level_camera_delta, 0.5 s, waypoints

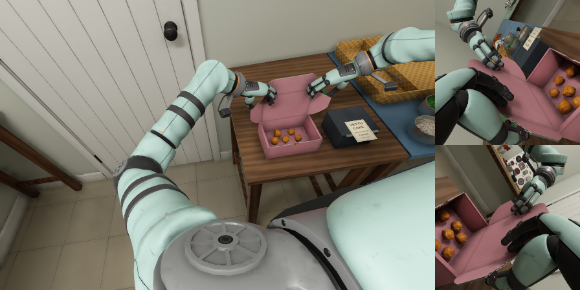R 269 457 507, -27 94 20, -96 -25 -12, 40, tips 12 13 104, 18 66 106, 4 65 105. L 90 456 484, 21 94 26, -96 25 -13, 40, tips 11 -13 105, 18 -65 105, 4 -66 105. Base. Camera 614, -8 80 60, 100 9 0

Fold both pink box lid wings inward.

R494501491500537500490t502506500i500496500m500499500 L508501494501463499492t502493499i500503500m500502500 B500499500
